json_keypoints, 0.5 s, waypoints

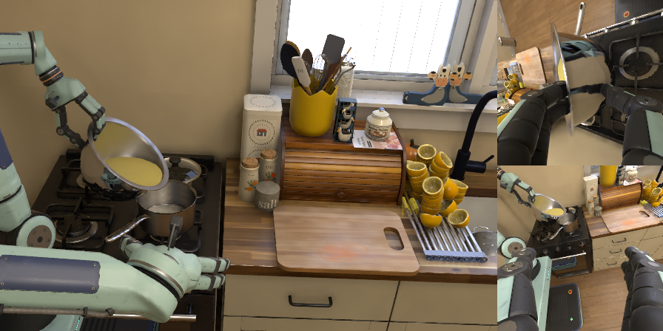R 442 -37 382, 2 84 -53, 97 -16 -21, 152, tips 0 -92 177, 15 90 178, -15 90 178. L 156 571 298, 53 -9 -84, -84 6 -54, 30, tips 0 48 178, 15 -6 170, -15 -4 169. Camera 526 -840 1060, 4 86 -51, 100 -1 6
{"right": {"points": [439.1, -138.0, 446.0, 358.6, -23.2, 399.7, 525.0, -50.1, 364.1], "thumb": [0.0, -91.8, 176.7], "index": [15.2, 90.1, 178.2], "middle": [-15.2, 90.1, 178.2]}, "left": {"points": [92.1, 581.6, 398.7, 134.6, 572.5, 284.0, 177.0, 569.6, 311.1], "thumb": [0.0, 47.6, 177.6], "index": [15.2, -6.1, 170.3], "middle": [-15.2, -4.5, 168.6]}}

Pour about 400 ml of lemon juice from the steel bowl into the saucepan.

{"right": {"points": [438.9, -139.0, 446.2, 358.4, -24.1, 399.9, 524.8, -51.0, 364.3]}, "left": {"points": [122.7, 579.1, 419.7, 162.0, 569.9, 305.3, 193.5, 567.6, 321.8], "thumb": [0.0, 28.2, 175.5], "index": [16.2, 4.0, 162.8], "middle": [-16.2, 5.7, 161.4]}}
